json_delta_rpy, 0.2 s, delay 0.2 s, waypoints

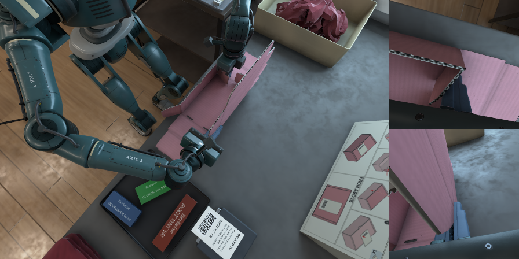R 572 -98 69, -3 91 -41, 100 1 -5, 3. L 472 121 22, 0 1 -100, -2 100 1, 0. Base. Camera 665 -313 652, -24 27 -93, 80 60 -3

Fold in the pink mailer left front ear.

{"right": {"position": {"x": -1.0, "y": 1.4, "z": -3.5}, "rotation": {"roll": -0.4, "pitch": 0.4, "yaw": 0.4}, "grip": 0.00}, "left": {"position": {"x": -29.1, "y": -50.6, "z": 0.0}, "rotation": {"roll": -0.1, "pitch": -0.4, "yaw": 0.1}}, "base": {"forward": 0.2, "left": 0.3, "turn_left": 0.0}}
